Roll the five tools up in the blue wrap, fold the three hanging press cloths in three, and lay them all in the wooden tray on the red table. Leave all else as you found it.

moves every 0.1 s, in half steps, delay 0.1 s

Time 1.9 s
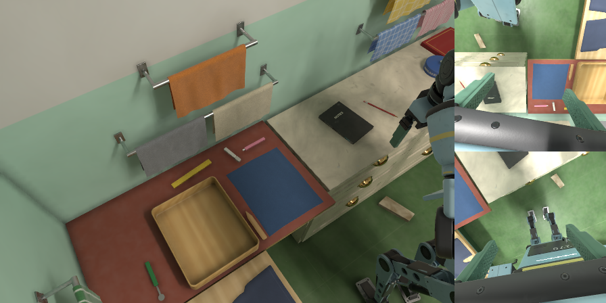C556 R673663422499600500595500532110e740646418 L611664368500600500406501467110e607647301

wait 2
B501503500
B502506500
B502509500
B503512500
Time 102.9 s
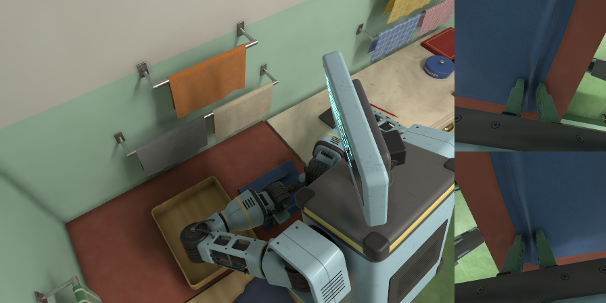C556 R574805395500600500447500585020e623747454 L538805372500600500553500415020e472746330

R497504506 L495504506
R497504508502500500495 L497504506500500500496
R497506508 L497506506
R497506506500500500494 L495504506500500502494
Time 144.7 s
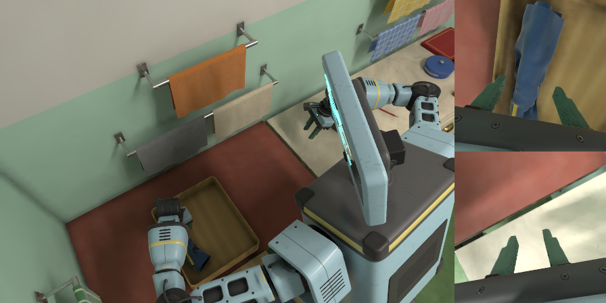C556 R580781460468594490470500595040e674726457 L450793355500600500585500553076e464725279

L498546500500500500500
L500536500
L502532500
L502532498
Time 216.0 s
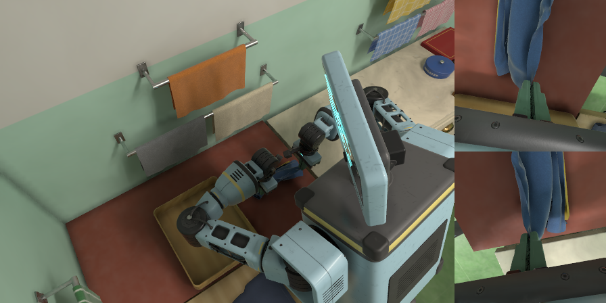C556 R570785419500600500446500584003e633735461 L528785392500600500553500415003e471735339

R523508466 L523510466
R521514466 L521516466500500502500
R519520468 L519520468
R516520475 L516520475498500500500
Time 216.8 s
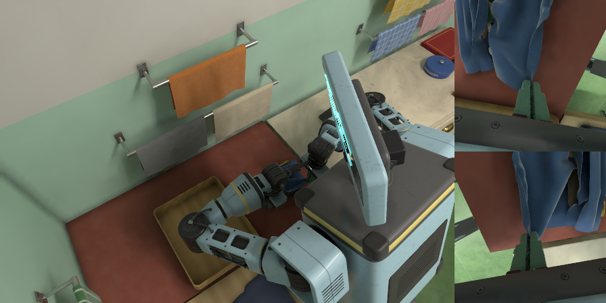C556 R577790408501600500446500584003e633740459 L535790381500600499553499415003e472740336

hold
hold
hold
hold
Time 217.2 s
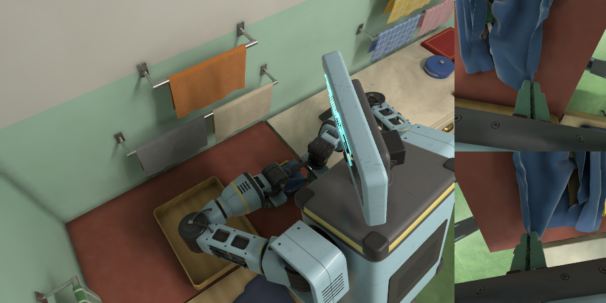C556 R577790408501600500446501584003e633740459 L535790381500600499553499415003e472740336

hold
hold
hold
hold
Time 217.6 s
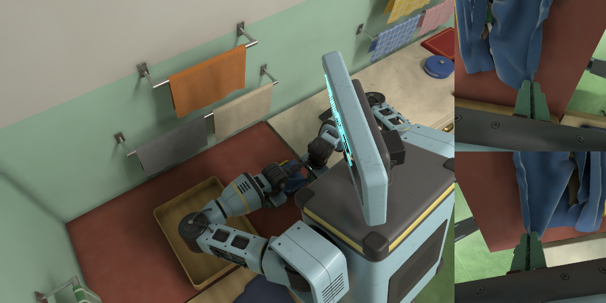C556 R577790408501600500446500584003e633740459 L535790381500600499553499415003e472740336

hold
hold
hold
hold
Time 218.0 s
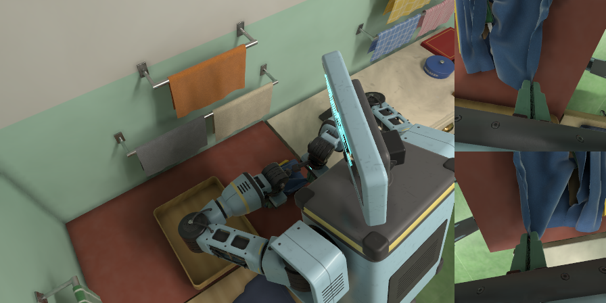C556 R577790408501600500446500584003e633740459 L535790381500600499553499415003e472740336

hold
hold
hold
R504502496 L504504496
R505506492 L505506492
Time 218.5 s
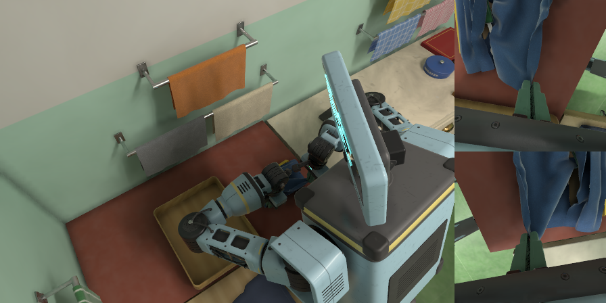C556 R577790408501600500446501584003e633740459 L535790381500600499553499415003e472740336

R507508489 L507508489
R509508485 L509508485
R511510483500502500500 L511510485
R511512483 L509510485502500500500
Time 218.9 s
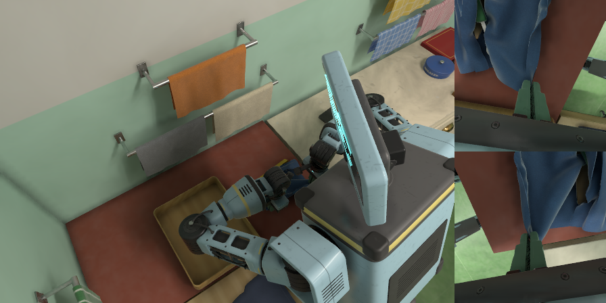C556 R579792405501600500447500585003e633742458 L537792378500600499553499415003e472742335

R511510485 L511510485
R511508485500500502500 L511512483
R511510483 L509512485
R511512483 L509510485
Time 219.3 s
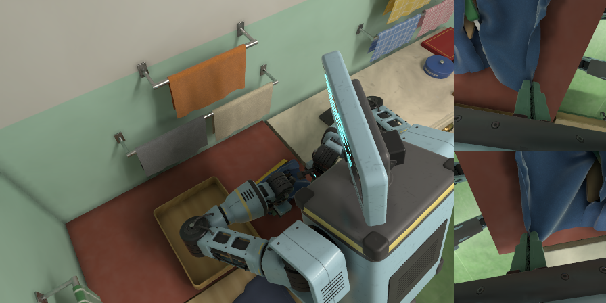C556 R581794401500600500447500585003e633745457 L539794374500600500553500415003e473744334

R511510485 L511510483
R509508485 L511510483
R507508487 L507508487
R505506492 L503504494
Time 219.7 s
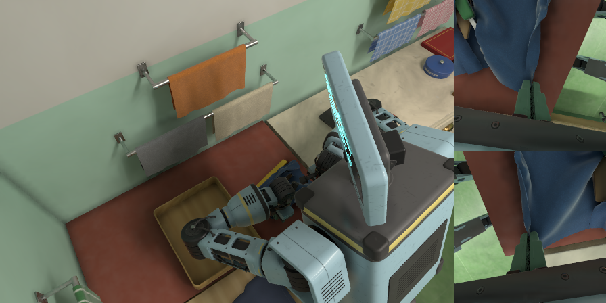C556 R583796398500600500447500585003e633747456 L541796371500600500553500415003e473746333

L502502498
hold
R500500500
hold
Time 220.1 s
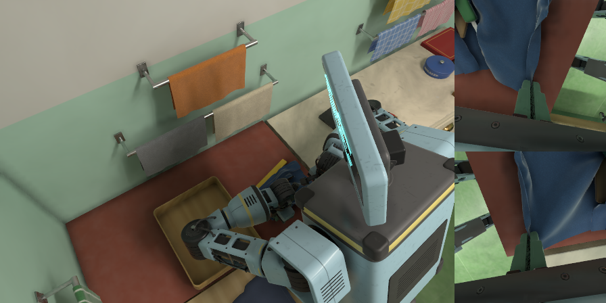C556 R583797398500600500447500585003e633748456 L541797371500600500553500415003e473746333

hold
hold
hold
hold
hold
